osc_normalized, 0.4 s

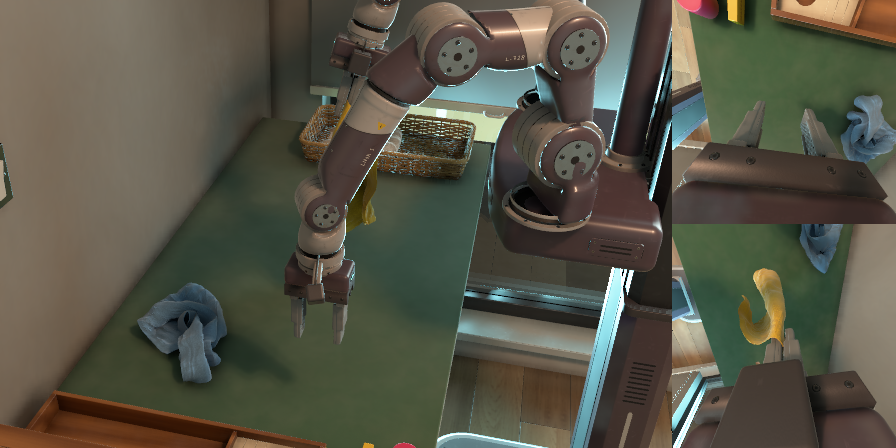R 416 3 1145, 24 13 -96, 95 16 25, 6. L 370 341 931, 0 0 -100, 100 -1 0, 51. Base. Camera 127 1312 1744, 19 -83 -53, -97 -24 2

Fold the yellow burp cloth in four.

[0.000, 0.000, 0.000, 0.000, 0.000, 0.000, 0.93, 0.000, 0.000, 0.000, 0.000, 0.000, 0.000, -0.09, 0.000, 0.000, 0.000]
